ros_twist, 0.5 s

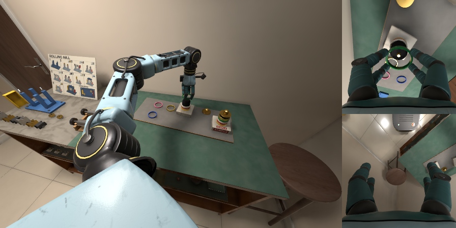R 395 -114 471, 0 0 -100, 0 100 0, 112, tips 19 -66 131, 19 66 131, -19 66 131, -19 -66 131. L 521 473 144, 0 0 -100, -52 -86 0, 42, tips 19 29 130, 19 -29 130, -19 -28 131, -19 30 131. Base. Head 54 44. Camera 102 68 536, 43 58 -69, 80 -59 0

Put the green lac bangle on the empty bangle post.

right_twist: {linear: {x: 0.000, y: -0.001, z: 0.000}, angular: {x: 0.00, y: 0.00, z: 0.00}}
right_gripper: {position: 0.112}
right_thumb: {thumb_x: 0.000, thumb_y: 0.000, thumb_z: 0.000}
right_index: {index_x: 0.000, index_y: 0.000, index_z: 0.000}
right_middle: {middle_x: 0.000, middle_y: 0.000, middle_z: 0.000}
right_ring: {ring_x: 0.000, ring_y: 0.000, ring_z: 0.000}
left_twist: {linear: {x: 0.000, y: 0.002, z: -0.061}, angular: {x: 0.00, y: 0.00, z: 0.00}}
left_gripper: {position: 0.028}
left_thumb: {thumb_x: 0.000, thumb_y: 0.000, thumb_z: 0.000}
left_index: {index_x: 0.000, index_y: 0.000, index_z: 0.000}
left_middle: {middle_x: 0.000, middle_y: 0.000, middle_z: 0.000}
left_ring: {ring_x: 0.000, ring_y: 0.000, ring_z: 0.000}
cmd_vel: {linear: {x: 0.000, y: 0.000}, angular: {z: 0.000}}
head: {pan: 0.00, tilt: 0.00}
